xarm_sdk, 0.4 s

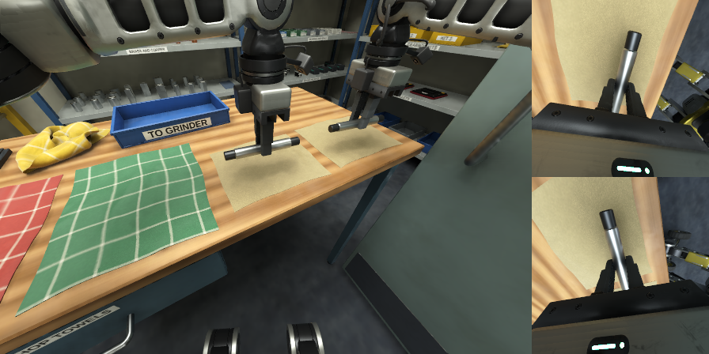R 525 -253 923, 0 0 -100, -95 -31 0, 21. L 428 -15 923, 0 0 -100, -95 -30 0, 21. Base. Head -3 43. Camera 123 -5 1120, 73 -4 -68, -5 -100 0
right.set_servo_cartesian([525.0, -253.2, 923.1, 179.9, 0.2, -72.0])
right.set_gripper_position(159)
left.set_servo_cartesian([428.3, -14.8, 922.7, -179.9, 0.2, -72.3])
left.set_gripper_position(159)
base.move(0.0, 0.0, 0.0)
head.move(-2.8, 43.0)

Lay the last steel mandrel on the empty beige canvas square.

right.set_servo_cartesian([541.0, -268.0, 903.8, 179.9, 0.2, -68.3])
right.set_gripper_position(82)
left.set_servo_cartesian([431.8, -29.3, 903.4, -179.4, 0.1, -68.5])
left.set_gripper_position(90)
base.move(-0.1, 0.0, 0.0)
head.move(-2.7, 43.0)
